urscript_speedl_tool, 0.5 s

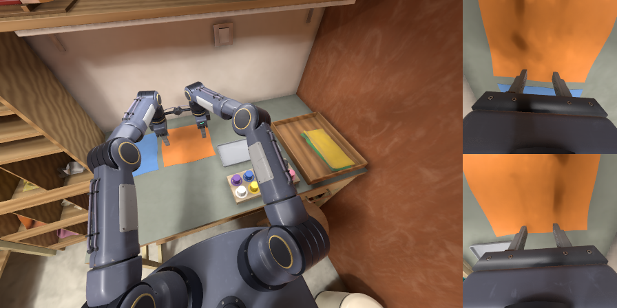R -145 622 613, 0 100 0, -28 0 96, 53. L -317 623 563, 0 100 0, 28 0 -96, 53. Base. Camera 674, 0 80 60, 100 0 0

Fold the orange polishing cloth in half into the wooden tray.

speedl(in_tool([-0.001, 0.001, 0.028, 0.00, 0.00, 0.00]), a=5) # right
rq_move(132) # right
speedl(in_tool([0.000, 0.000, 0.029, 0.00, 0.00, 0.00]), a=5) # left
rq_move(133) # left
set_base([0.000, 0.000, 0.000])
